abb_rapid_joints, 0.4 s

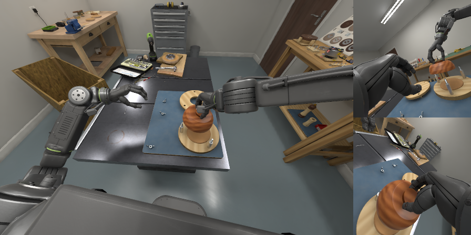R joints 122 34 -117 130 60 -53 93, 445 -19 176, 4 13 -99, 94 34 8, 38, tips 13 16 104, 18 64 105, 3 68 106, -10 63 102, -23 61 91. L joints 6 46 10 114 118 -64 -36, 443 215 189, 12 -75 -65, -48 53 -70, 31, tips 13 -17 104, 18 -60 105, 4 -61 105, -10 -61 102, -23 -63 92. Torso joints 723. Base. Camera 128 15 517, 62 11 -78, 18 -98 0
T_ROB_R: MoveAbsJ [122.4,33.5,-117.2,130.0,60.1,-53.4,92.8], vmax, fine, tool0;
T_ROB_R: g_MoveTo 37.8;
T_ROB_R: Set_thumb [12.7,15.6,104.5];
T_ROB_R: Set_index [18.2,64.2,105.4];
T_ROB_R: Set_middle [3.3,67.9,105.5];
T_ROB_R: Set_ring [-10.4,62.6,101.9];
T_ROB_R: Set_little [-23.5,61.2,91.3];
T_ROB_L: MoveAbsJ [6.4,45.6,9.8,113.5,117.9,-63.5,-36.3], vmax, fine, tool0;
T_ROB_L: g_MoveTo 30.7;
T_ROB_L: Set_thumb [12.8,-17.5,104.1];
T_ROB_L: Set_index [17.6,-60.4,105.3];
T_ROB_L: Set_middle [3.6,-61.2,104.9];
T_ROB_L: Set_ring [-10.2,-61.4,101.9];
T_ROB_L: Set_little [-22.9,-63.2,92.1];
Set_torso [722.7];
Set_base [0.0,0.0,0.0];

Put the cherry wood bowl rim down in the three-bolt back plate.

T_ROB_R: MoveAbsJ [124.4,28.6,-118.3,127.3,68.0,-56.6,87.5], vmax, fine, tool0;
T_ROB_R: g_MoveTo 22.6;
T_ROB_R: Set_thumb [13.7,49.6,91.5];
T_ROB_R: Set_index [17.2,45.2,100.3];
T_ROB_R: Set_middle [4.0,54.7,102.4];
T_ROB_R: Set_ring [-9.4,58.6,100.9];
T_ROB_R: Set_little [-23.4,61.0,91.3];
T_ROB_L: MoveAbsJ [7.9,52.0,10.7,115.5,111.2,-68.0,-44.4], vmax, fine, tool0;
T_ROB_L: g_MoveTo 30.1;
T_ROB_L: Set_thumb [13.1,-17.8,104.1];
T_ROB_L: Set_index [17.8,-60.9,105.3];
T_ROB_L: Set_middle [3.5,-60.9,104.9];
T_ROB_L: Set_little [-22.9,-63.3,92.1];
Set_torso [721.6];
